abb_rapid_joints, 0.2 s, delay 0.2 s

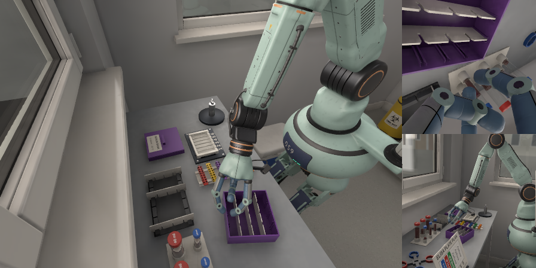R joints -5 24 133 -66 -30 20, 420 161 90, 37 51 -78, 44 64 63, 24, tips 0 28 103, 13 8 146, -14 8 147. Torso joints 269. Base. Camera 565 369 595, -23 -68 -69, -95 32 -1
MoveAbsJ [-5.4,24.0,133.1,-66.4,-30.4,19.8], vmax, fine, tool0;
g_MoveTo 23.7;
Set_thumb [0.0,28.4,102.7];
Set_index [13.4,7.5,146.4];
Set_middle [-13.5,8.1,146.7];
Set_torso [268.9];
Set_base [0.0,0.0,0.0];

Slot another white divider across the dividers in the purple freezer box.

MoveAbsJ [-6.8,25.3,132.3,-42.3,-29.3,12.4], vmax, fine, tool0;
g_MoveTo 23.5;
Set_thumb [0.0,28.3,102.7];
Set_index [13.3,7.4,146.5];
Set_middle [-13.9,8.3,146.7];
